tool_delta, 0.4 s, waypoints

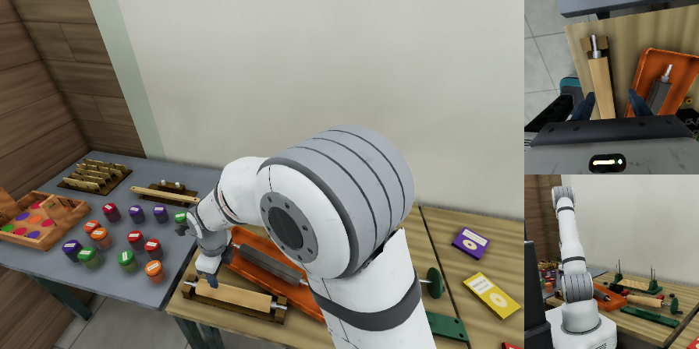R -116 621 340, 1 100 0, 28 0 96, 62. Camera 728, 0 63 78, 100 0 0

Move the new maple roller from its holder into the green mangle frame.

R524476518501500496500
